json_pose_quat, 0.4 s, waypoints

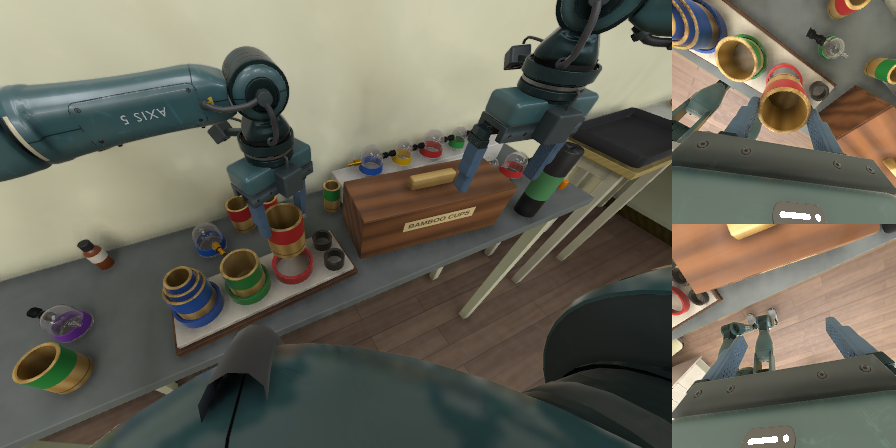R 348 -339 252, 0 0 -100, -2 -100 0, 110. L 425 -16 175, 0 0 -100, 54 -84 0, 66. Base. Camera 106 -21 492, 65 -18 -74, -26 -96 0
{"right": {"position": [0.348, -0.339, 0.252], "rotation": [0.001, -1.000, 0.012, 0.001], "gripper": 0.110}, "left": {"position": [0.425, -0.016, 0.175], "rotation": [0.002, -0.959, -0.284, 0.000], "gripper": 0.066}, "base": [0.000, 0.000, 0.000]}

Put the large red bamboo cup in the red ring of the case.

{"right": {"rotation": [0.001, -1.000, 0.011, 0.001]}, "left": {"position": [0.425, -0.017, 0.133], "rotation": [0.002, -0.960, -0.282, -0.002], "gripper": 0.061}}
